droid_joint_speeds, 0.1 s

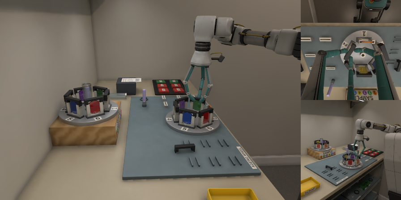R joints 101 66 -81 136 99 -97 8, 462 -249 95, 0 0 -100, 47 88 0, 25, tips 0 -19 200, 17 10 199, -16 9 199. Torso joints 239. Base. Camera 679 570 414, -2 -93 -37, -100 2 0

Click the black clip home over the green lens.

[0.00, 0.00, 0.00, 0.00, 0.00, 0.00, 0.00, 0.94, 0.000, 0.102, -0.030, -0.119, -0.065, -0.040, 0.119, -0.065, -0.041, 0.000, 0.000, 0.000, 0.00]
